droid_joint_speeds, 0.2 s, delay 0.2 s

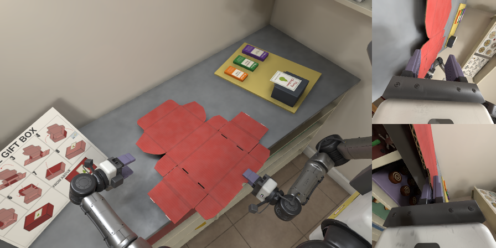R joints 28 8 -96 110 -63 -92 -1, 338 91 24, 99 15 0, 2 -13 99, 3. L joints 47 49 -24 59 112 -91 10, 594 439 132, 20 -85 -48, 12 -47 87, 54. Torso joints 461. Base. Camera 170 409 880, 49 -26 -83, -57 -82 -8

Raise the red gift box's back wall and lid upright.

[0.02, -0.13, 0.01, -0.10, 0.04, 0.13, 0.10, 1.00, 0.34, -0.30, -0.02, -1.11, 0.02, -0.28, -0.61, 0.47, 0.006, 0.000, 0.000, 0.00]
